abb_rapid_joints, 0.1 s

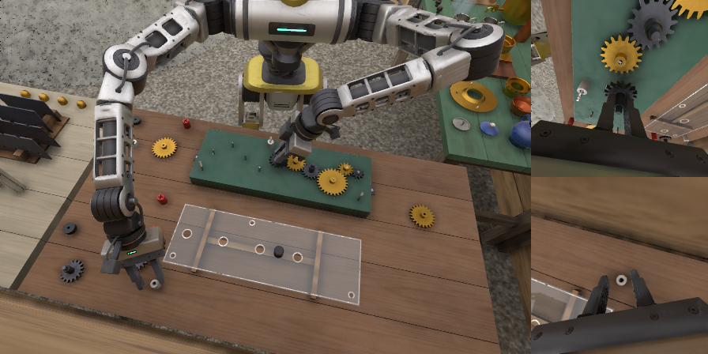R joints 95 31 -122 45 -58 43 -14, 691 -295 890, 48 17 -86, 34 -94 0, 34. L joints 111 26 -115 114 -71 44 -15, 365 -14 933, -2 -42 -91, 100 -4 0, 15. Torso joints 378. Base. Camera 809 -50 1559, -51 0 -86, -4 100 2
T_ROB_R: MoveAbsJ [95.2,30.8,-122.0,45.5,-57.9,42.8,-14.5], vmax, fine, tool0;
T_ROB_R: g_MoveTo 34.4;
T_ROB_L: MoveAbsJ [111.3,26.2,-115.3,114.1,-71.3,44.5,-14.9], vmax, fine, tool0;
T_ROB_L: g_MoveTo 14.9;
Set_torso [378.2];
Set_base [0.0,0.0,0.0];

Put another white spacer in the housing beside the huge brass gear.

T_ROB_R: MoveAbsJ [92.7,30.2,-121.3,44.1,-57.8,41.4,-15.5], vmax, fine, tool0;
T_ROB_L: MoveAbsJ [110.5,26.0,-115.8,114.1,-72.2,43.8,-14.8], vmax, fine, tool0;
T_ROB_L: g_MoveTo 0.2;
Set_base [-0.2,0.0,0.0];
